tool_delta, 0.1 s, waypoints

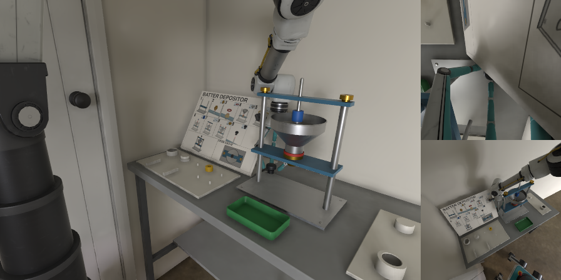R 228 372 808, -5 100 -5, 96 6 26, 50, tips 0 -31 199, 28 16 199, -27 16 199. Base. Camera 402, 0 32 95, 100 0 0

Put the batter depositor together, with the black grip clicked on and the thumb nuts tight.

R500500499500500500479t500511500i490494500m510494500 B500500500
